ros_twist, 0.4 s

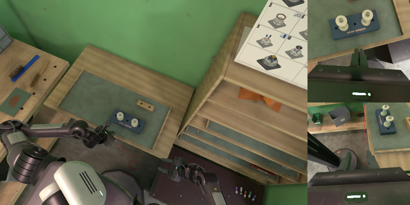R 316 -208 181, -1 77 -64, 100 0 -1, 41. L 364 116 142, 49 -17 -85, -33 -94 0, 2. Base. Camera 136 -138 1282, 41 9 -91, 40 -91 8

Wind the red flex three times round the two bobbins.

right_twist: {linear: {x: -0.001, y: -0.087, z: 0.057}, angular: {x: 0.00, y: 0.00, z: 0.00}}
right_gripper: {position: 0.041}
left_twist: {linear: {x: 0.074, y: 0.058, z: -0.055}, angular: {x: 0.00, y: -0.01, z: 0.16}}
left_gripper: {position: 0.000}
cmd_vel: {linear: {x: 0.000, y: 0.000}, angular: {z: 0.000}}
